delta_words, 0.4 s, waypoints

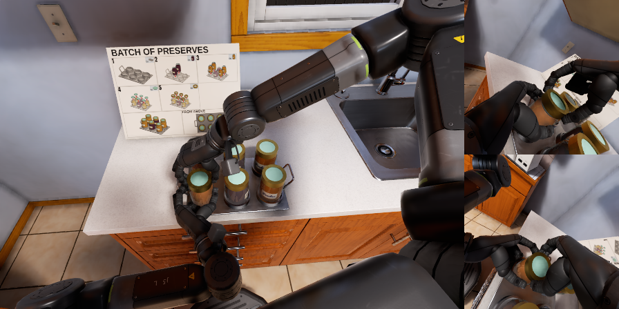R -83 455 304, 0 100 0, -100 0 5, 54, tips 13 11 124, 23 80 125, 7 80 125, -10 43 56, -22 42 51. L -84 497 299, 18 21 96, 98 0 -18, 59, tips 15 -9 124, 24 -84 125, 6 -83 125, -10 -42 56, -22 -42 51. Base. Head -20 50. Camera 566, 0 76 65, 100 0 0

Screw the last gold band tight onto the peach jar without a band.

R right 2 down 2 cw 37 close 14t506535493i498483497m500483496r500500500l500500500 L right 1 tipaway 0 close 14t503464492i499519498m499520495r500501500l501501501 B500500500
